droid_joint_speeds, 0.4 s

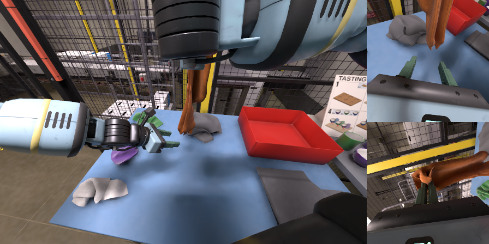R joints 152 26 -95 115 -133 109 7, 549 -149 472, 89 -40 -21, -20 8 -98, 5. L joints 140 19 -130 104 -111 2 -142, 527 -58 151, 26 -76 -59, -95 -32 0, 56. Torso joints 404. Base. Head -14 40. Camera 197 -21 519, 74 -19 -65, -25 -97 0

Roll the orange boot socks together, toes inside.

[-0.03, -0.20, 0.03, -0.03, 0.04, 0.12, 0.12, 0.98, 0.00, 0.00, 0.00, 0.00, 0.00, 0.00, 0.00, 0.49, 0.000, 0.000, 0.000, 0.000, 0.00, 0.00]
